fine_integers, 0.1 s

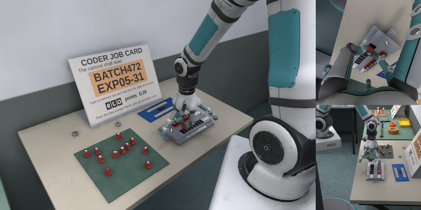R 339 -257 74, -9 -8 -99, 72 -69 -1, 84, tips 0 -16 147, 112 -36 129, 10 13 148, -69 95 129, -112 -36 129. Camera 174 427 604, 33 -77 -55, -90 -43 6
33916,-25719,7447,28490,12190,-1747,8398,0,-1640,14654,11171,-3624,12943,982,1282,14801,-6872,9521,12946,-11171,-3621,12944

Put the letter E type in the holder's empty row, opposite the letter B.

32045,-31922,7279,28172,12367,-2365,6893,0,-1408,14558,11194,-3627,12924,778,947,14636,-6883,9540,12927,-11195,-3627,12924
